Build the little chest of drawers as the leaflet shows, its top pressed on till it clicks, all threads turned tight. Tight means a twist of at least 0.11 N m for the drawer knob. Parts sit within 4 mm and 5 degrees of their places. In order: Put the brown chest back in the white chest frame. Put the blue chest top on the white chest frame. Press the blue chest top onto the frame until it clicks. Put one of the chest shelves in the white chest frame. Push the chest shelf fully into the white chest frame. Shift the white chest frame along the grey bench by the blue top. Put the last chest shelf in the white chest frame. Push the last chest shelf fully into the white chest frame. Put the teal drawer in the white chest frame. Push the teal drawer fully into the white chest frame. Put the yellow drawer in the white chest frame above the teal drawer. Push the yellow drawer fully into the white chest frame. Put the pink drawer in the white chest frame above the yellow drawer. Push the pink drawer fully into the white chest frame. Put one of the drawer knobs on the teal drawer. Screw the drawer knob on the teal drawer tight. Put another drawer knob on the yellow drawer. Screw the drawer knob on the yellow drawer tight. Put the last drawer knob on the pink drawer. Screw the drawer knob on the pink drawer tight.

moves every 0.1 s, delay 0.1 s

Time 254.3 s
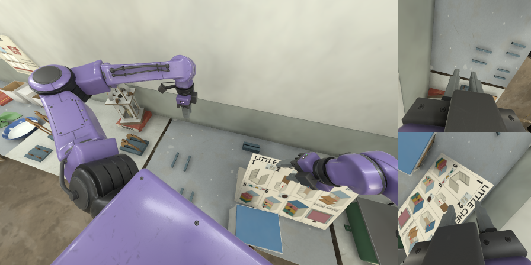C555 R576616292485593535442463573044e604519204 L487614357500600500480500402024e411554327

B503500532
B502500518
R501500499 L502500499
R501500498500501500500 L502500500
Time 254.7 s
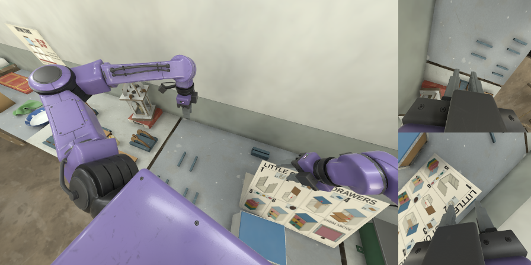C555 R577616292485593535442463573044e605519205 L487614357500600500480500402024e409554326

hold
hold
hold
hold
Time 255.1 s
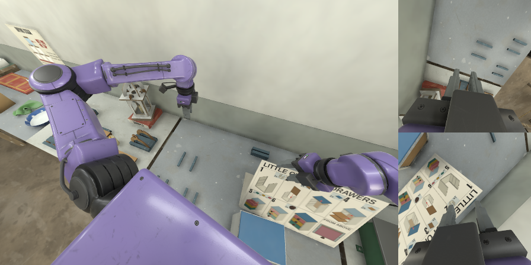C555 R577616292485593535442463573044e604519206 L487614358500600500479500402024e409554327

R499502513502489495500
R499504527504477489500
R506504546507467482500
R516502559509465478500
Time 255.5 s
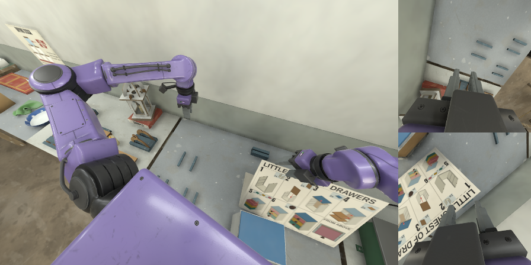C554 R576616297486593535430466563044e605519210 L487614358500600500479500402024e409554327

R530499565509469476500e494508544
R542497565508476476500e492508542
R551499560506484477500e491509540
R557503556504490479500e492513541
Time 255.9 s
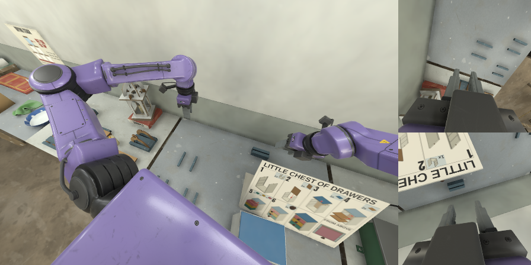C555 R586616317498591540407484532044e604522224 L487614358500600500480500402024e409554326

R560513550500495482500e492519543
R560525544496499484500e493526545
R553541533492502489500e495535546
R543556521489504493500
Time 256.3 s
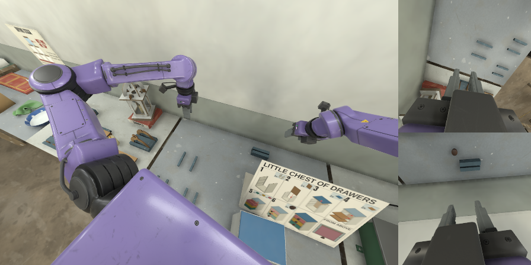C555 R605621334514591540403503526044e601528238 L487614358500600500480500402024e409554327

R527568507487506499500
R513574495485506503500
R499576486485506507500
R489576480485506509500
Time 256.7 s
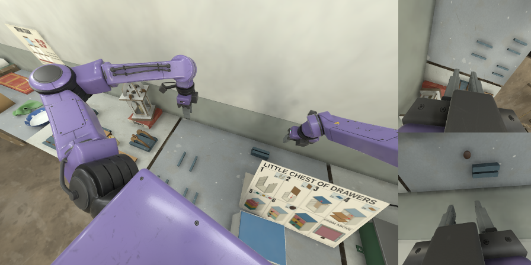C555 R613643337516596524405509530044e601543251 L487614358500600500480500402024e409554326

R483574476485506511500
R480570475486506511500
R482560478488505510500
R485548482490504508500
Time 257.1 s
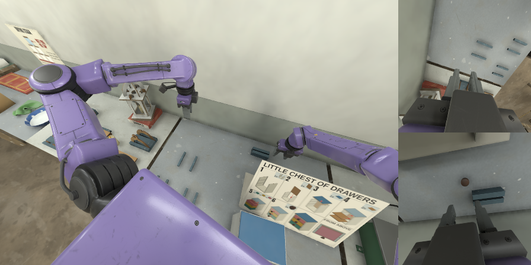C555 R608667329506600507407503535044e601560258 L487614358500600500480500402024e409554327

R491530489494502505500
hold
hold
hold
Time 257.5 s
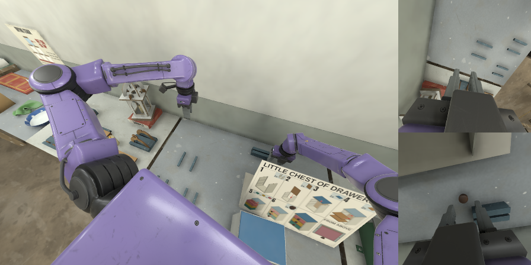C555 R605677326500600499407500538044e600571260 L487614358500600500480500402024e409554327

R500500500
R500500500
R500505500
R501514499
R502523498
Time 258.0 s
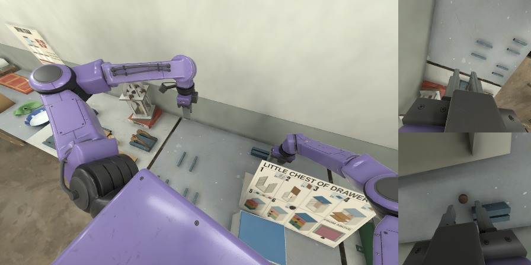C555 R605678326500600500407500538044e600571260 L487614358500600500480500402024e409554327

R503529498e494523503
R502528498e492522505
R501523499
R500514500
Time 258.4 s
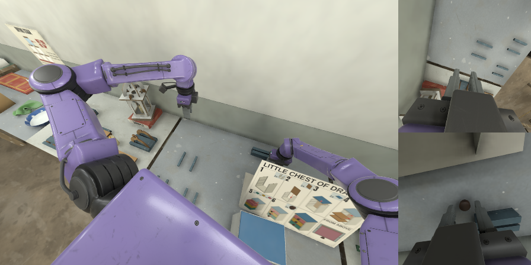C555 R606687325500600499407500538044e599578261 L487614358500600500480500402024e409554327

R500507500
hold
hold
hold
R500500500500500500475
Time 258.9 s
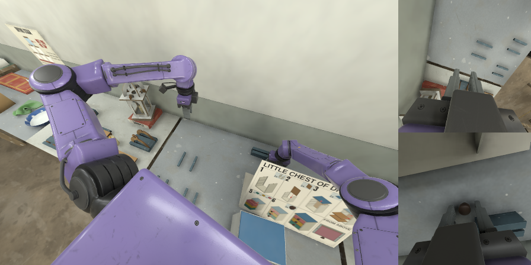C555 R606690325500600500407500538044e597581261 L487614358500600500479500402024e409554327

hold
hold
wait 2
R500500500500500500494
R500492500
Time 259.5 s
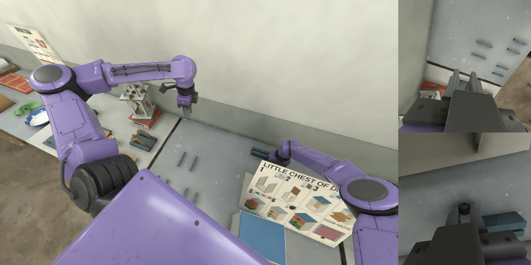C555 R606690325500600500407500538024e597581261 L487614358500600500480500402024e409554327

R500478500501499501500
R500458500505491501500
R499440499512478501500
R495426498519466500500
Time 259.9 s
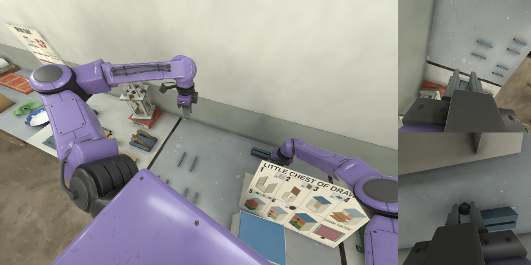C555 R606682325499600503406499533024e600576260 L487614358500600500479500402024e409554326

R489419496523459499500
R484417495525457497500
R480417493526456494500e524448440
R478418492527457491500e519455437
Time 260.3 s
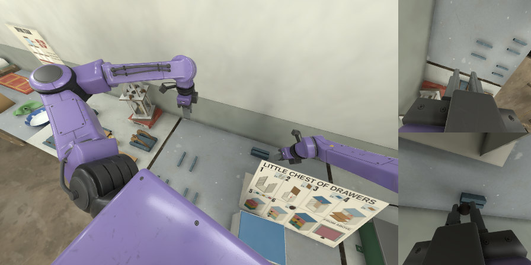C555 R603656324495596527401498488024e611554246 L487614358500600500479500402024e409554327

R476418491528457488500e514462436
R475419488528459485500
R475421484529461483500
R479430482527466483500
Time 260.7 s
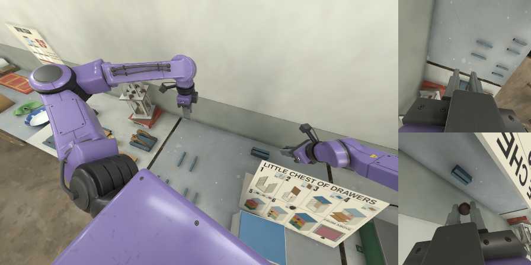C555 R595629321489585552418522447024e616539225 L487614358500600500480500402024e409554327

R484443481523473484500
R491462485516481488500
R496480491
hold
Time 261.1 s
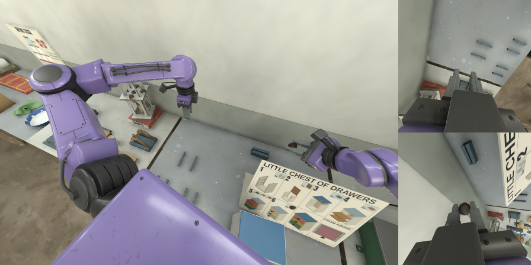C554 R590611315484572568443549435024e618536206 L487614358500600500479500402024e409554327

hold
hold
hold
B500500499
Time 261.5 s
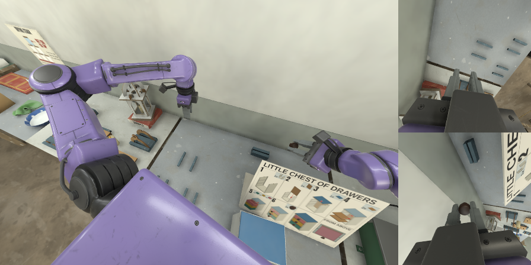C555 R590610315483571568444551434024e619537202 L487614358500600500480500402024e409554326

B498500493
B495500480
R500500499 B490500463
L501499498 B486501448
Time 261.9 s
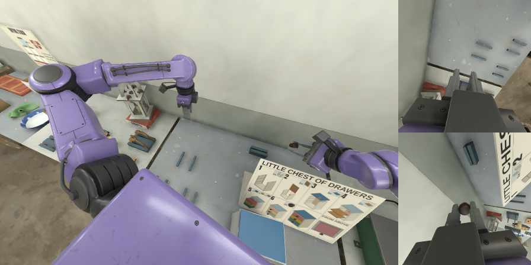C555 R590610314484571568444550434024e619537204 L487614357500600500480500402024e408554325

R501499496501500500500 B483501436
L502498497 B481501428
R501499498 B480501424
B479502421
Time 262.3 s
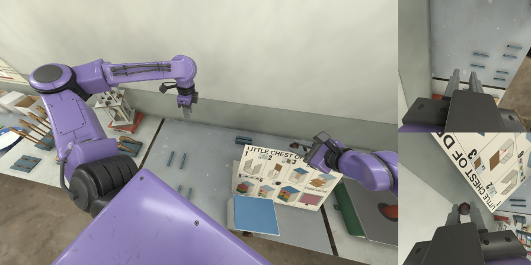C555 R590610314483571569444551434024e620537207 L488614358500600500479500402024e407554325

B479502422
L500500500 B480501427
L500500500 B483501436
B486501446
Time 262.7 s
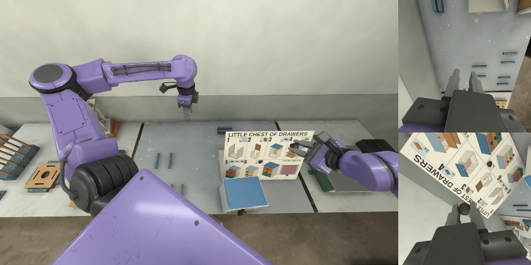C554 R590610314483571569444551434024e620537206 L488614358500600500480500402024e408554326

L499501502 B489501458
R499501502 B493500475
R499500502 L498501501 B497500490
R498500502
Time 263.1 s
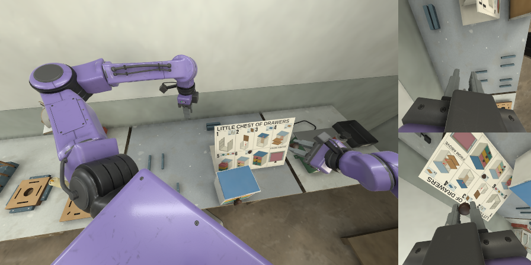C554 R590610314484570569444551435024e619537203 L488614358500600500479500402024e409554327

L498501501
hold
R500500500
hold
